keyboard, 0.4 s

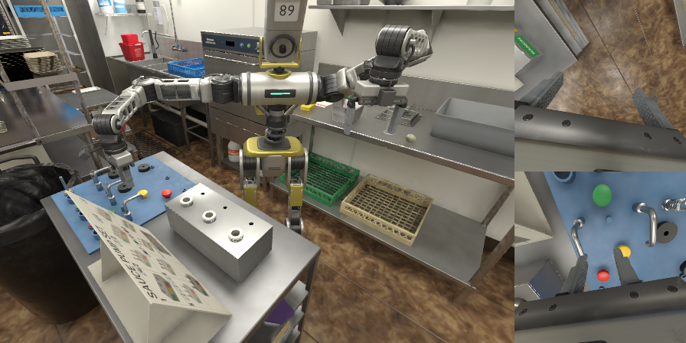R -449 505 698, 0 100 -1, -74 1 67, 42. L 301 273 618, 0 100 0, 100 0 5, 110. Base. Camera 646, 0 55 83, 100 0 0

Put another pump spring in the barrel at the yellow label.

R> a80 f7 w46
